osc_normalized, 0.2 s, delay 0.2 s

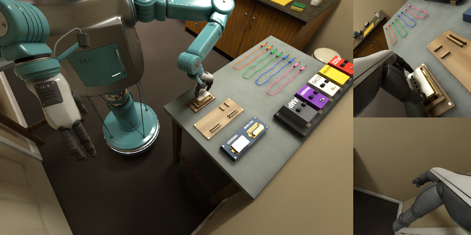R 552 -32 349, 0 0 -100, 100 0 0, 96, tips 15 -12 123, 21 106 124, 4 106 125. L 344 406 66, 9 -8 -99, 34 -94 11, 39, tips 15 -9 125, 15 -82 125, 6 -44 70. Base. Camera 795 92 700, -49 20 -85, 37 93 1

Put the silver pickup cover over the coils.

[0.000, 0.000, 0.000, 0.000, 0.000, 0.000, -1.00, 0.000, 0.000, 0.000, 0.000, 0.000, 0.000, 0.000, 0.000, 0.000, 0.003, -0.002, -0.020, 0.000, 0.000, 0.000, 0.26, -0.006, 0.006, 0.000, 0.000, 0.000, 0.000, 0.000, 0.000, 0.000, 0.000, 0.000, 0.000]
